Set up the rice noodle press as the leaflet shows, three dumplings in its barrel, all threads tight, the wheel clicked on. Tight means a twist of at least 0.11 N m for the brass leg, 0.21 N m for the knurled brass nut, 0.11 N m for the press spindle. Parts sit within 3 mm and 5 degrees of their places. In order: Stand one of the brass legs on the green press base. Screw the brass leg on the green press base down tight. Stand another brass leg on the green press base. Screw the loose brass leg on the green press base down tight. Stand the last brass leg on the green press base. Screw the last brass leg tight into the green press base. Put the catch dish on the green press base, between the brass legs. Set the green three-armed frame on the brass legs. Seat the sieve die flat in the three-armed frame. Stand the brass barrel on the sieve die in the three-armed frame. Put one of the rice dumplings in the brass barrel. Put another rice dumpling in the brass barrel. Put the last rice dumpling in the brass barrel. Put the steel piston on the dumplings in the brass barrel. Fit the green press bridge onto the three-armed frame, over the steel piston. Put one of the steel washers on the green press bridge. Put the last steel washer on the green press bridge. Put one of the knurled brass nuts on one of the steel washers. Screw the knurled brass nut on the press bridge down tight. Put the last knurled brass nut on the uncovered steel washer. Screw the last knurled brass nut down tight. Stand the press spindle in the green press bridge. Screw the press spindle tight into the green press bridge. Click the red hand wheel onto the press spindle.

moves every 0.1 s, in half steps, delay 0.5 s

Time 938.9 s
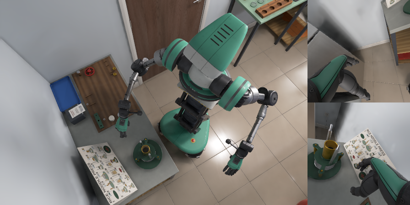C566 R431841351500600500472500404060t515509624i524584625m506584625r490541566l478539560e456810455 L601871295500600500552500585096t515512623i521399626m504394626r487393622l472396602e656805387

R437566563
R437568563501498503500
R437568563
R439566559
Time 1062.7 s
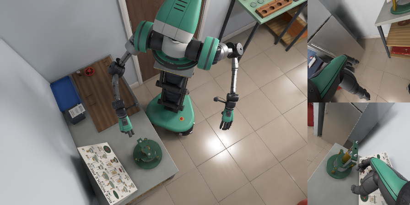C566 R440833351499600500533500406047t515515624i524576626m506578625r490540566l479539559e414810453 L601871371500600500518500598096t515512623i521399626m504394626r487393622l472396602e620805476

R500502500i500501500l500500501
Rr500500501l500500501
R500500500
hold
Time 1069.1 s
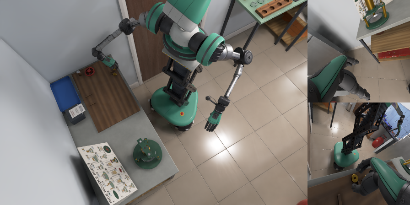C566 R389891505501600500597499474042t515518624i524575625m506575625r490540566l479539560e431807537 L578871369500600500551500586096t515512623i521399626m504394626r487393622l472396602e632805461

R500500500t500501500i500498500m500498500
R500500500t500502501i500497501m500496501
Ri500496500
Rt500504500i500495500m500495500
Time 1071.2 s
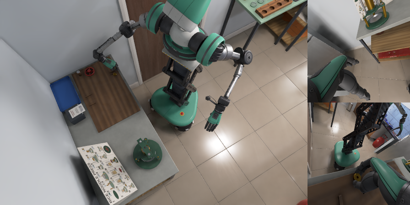C566 R389895505501600500597499475021t515529625i524564625m506565626r490540559l479539554e431808534 L578871369500600500551500586096t515512623i521399626m504394626r487393622l472396602e632805461

R513442453500520500500
R518438436500528500500t501512497i499494499r500501499l500501499e500480532
R522438420498532499500t501511498i499495499
R525440413498536499500t501512497i499494498r500501499
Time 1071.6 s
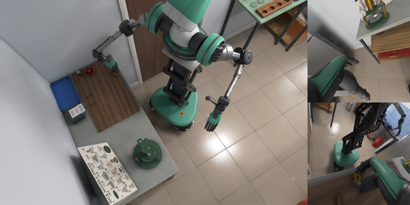C566 R390889503500600500596500473021t515529624i524564625m506565626r490541557l479540552e431806539 L578871369500600500551500586096t515512623i521399626m504394626r487393622l472396602e632805461

R524442410498538499500t501514496m499493497r500501499
R524442410498536499500i499493498m499492497
R525440409498536499500
R527440409498538499500
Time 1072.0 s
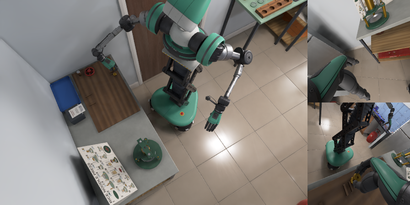C566 R393876490500600501589500455020t515529624i524564626m506565626r490542556l478542551e431802546 L578871369500600500551500586096t515512623i521399626m504394626r487393622l472396602e632805461

R527440409498538499500
R524440410497536501500
R524440410497536501500
R526440411498538499500
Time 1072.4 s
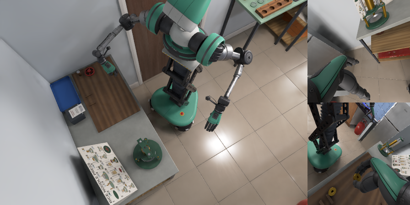C566 R399863471500600501574501433020t515529624i524563625m506565625r490543556l478542551e431802546 L578871369500600500551500586096t515512623i521399626m504394626r487393622l472396602e632805461

R526440411498538499500
R526440411498536499500
R527440409498536499500
R527440409498536499500
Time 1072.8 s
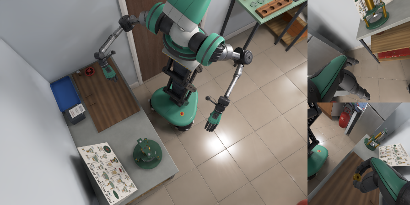C566 R405850452499600501552501415020t515529624i524563625m506564625r490543556l478542551e430803543 L578871369500600500551500586096t515512623i521399626m504394626r487393622l472396602e632805461

R526440411500536500500
R525444415500536500500
R521448424497532501500
R519456439499526502500
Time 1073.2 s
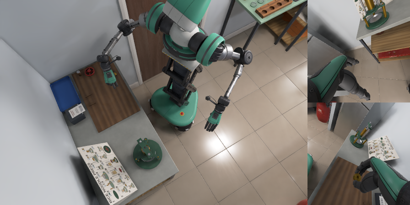C566 R410837432500600500527500404020t515529624i524563625m506564625r490543556l478542551e428805532 L578871369500600500551500586096t515512623i521399626m504394626r487393622l472396602e632805461

R515468454500520500500t500512496i499494498m500493497
R509480469500512500500t500509498i499496499m500495498
R504490486
R501498498497502501500
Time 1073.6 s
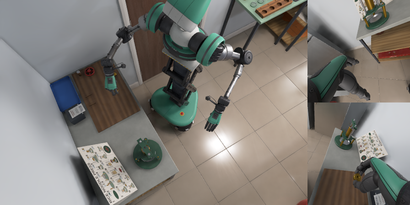C566 R416825414500600500501500400020t515529624i524563625m506564625r490543556l478542551e427805516 L578871369500600500551500586096t515512623i521399626m504394626r487393622l472396602e632805461

Rt501510497
R499500502500500500500
hold
B501504500
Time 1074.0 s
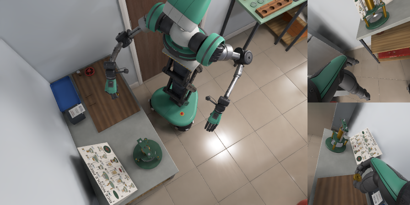C566 R418820407500600501491501400020t515529624i523563625m506564625r490543556l478542551e427804508 L578871369500600500551500586096t515512623i521399626m504394626r487393622l472396602e632805461

B504512500
B507521500
B509528501
B512536501
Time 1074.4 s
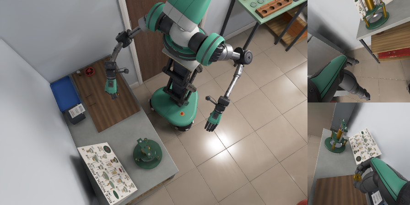C566 R418820407500600500490500400020t515529624i523563626m506565625r490543556l478542551e427804509 L578871369500600500551500586096t515512623i521399626m504394626r487393622l472396602e632805461

B515543501
B517549501
B518554501
B520559501
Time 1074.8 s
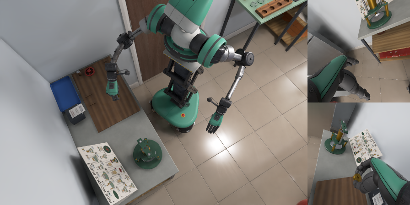C566 R422820400500600500490500400020t515529624i523563626m506565625r490543556l478542551e432804501 L582870362500600500551500586096t515512623i521399626m504394626r487393622l472396602e636805454

R503498497 B521563501
B522565501
B522566501
B522566501
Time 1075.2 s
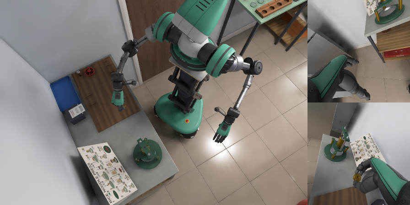C566 R433820380500600500491500400020t515529624i523563626m506565625r490543556l478542551e443804482 L594870343500600500551500586096t515512623i521399626m504394626r487393622l472396602e648805435

B522564501
B521562501
B520559501
B518554501
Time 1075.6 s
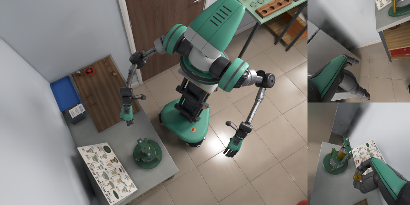C566 R449820354500600500491500400020t515529624i523563626m506565625r490543556l478542551e458804456 L610871317500600500551500586096t515512623i521399626m504394626r487393622l472396602e663805410

B516549501
B514543501
B512536501
B510528500
